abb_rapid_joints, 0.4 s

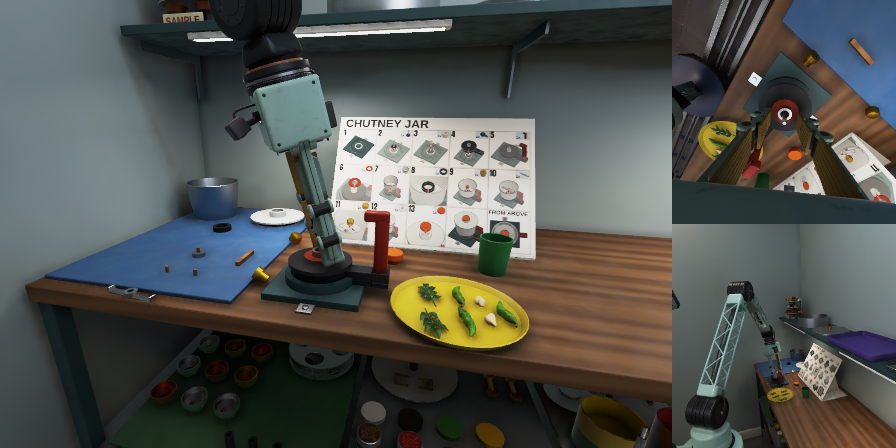R joints 11 36 103 -18 50 -51, 722 -219 74, -16 -20 -97, 79 -61 0, 50. Torso joints 31. Camera 416 180 266, 55 -78 -30, -81 -58 1
MoveAbsJ [11.4,35.6,102.7,-17.6,49.9,-51.3], vmax, fine, tool0;
g_MoveTo 50.4;
Set_torso [31.5];

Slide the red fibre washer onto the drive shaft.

MoveAbsJ [11.4,35.6,102.8,-17.6,49.8,-51.3], vmax, fine, tool0;
g_MoveTo 60.6;
